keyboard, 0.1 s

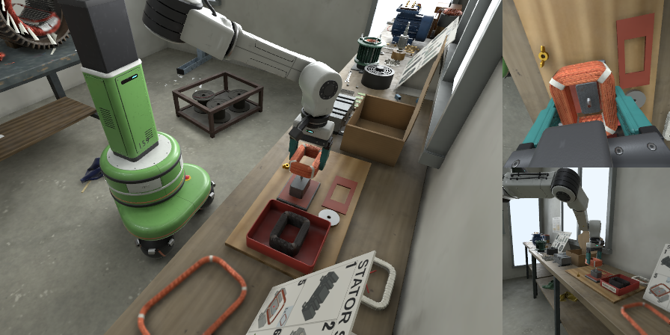R 163 516 635, 0 100 0, 88 0 -47, 76. Base. Camera 636, 1 65 76, 100 -1 0

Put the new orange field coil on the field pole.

> a4 f7 s7 x10
